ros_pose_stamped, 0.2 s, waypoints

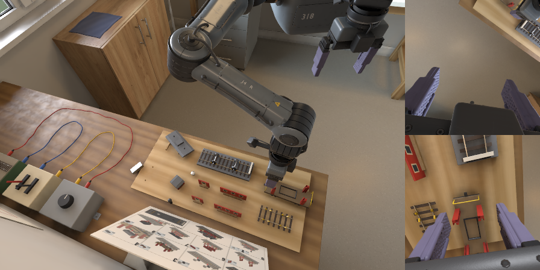R 469 -193 907, -2 1 -100, -92 40 2, 68. L 316 -55 1201, 0 0 -100, 0 -100 0, 94. Base. Camera 773 -367 1611, -56 -7 -83, 1 100 -9
right_pose: {position: {x: 0.4686, y: -0.1933, z: 0.9072}, orientation: {x: 0.549, y: -0.836, z: -0.009, w: 0.007}}
right_gripper: {position: 0.0679}
left_pose: {position: {x: 0.3159, y: -0.0549, z: 1.2014}, orientation: {x: -1.000, y: 0.000, z: 0.000, w: 0.001}}
left_gripper: {position: 0.0940}
base: {forward: 0.0000, left: 0.0000, turn_left: 0.000}

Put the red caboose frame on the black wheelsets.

right_pose: {position: {x: 0.4916, y: -0.1560, z: 0.9059}, orientation: {x: 0.545, y: -0.838, z: -0.005, w: 0.003}}
left_pose: {position: {x: 0.3159, y: -0.0548, z: 1.2015}, orientation: {x: -1.000, y: 0.000, z: 0.000, w: 0.000}}
base: {forward: 0.0000, left: 0.0001, turn_left: 0.000}
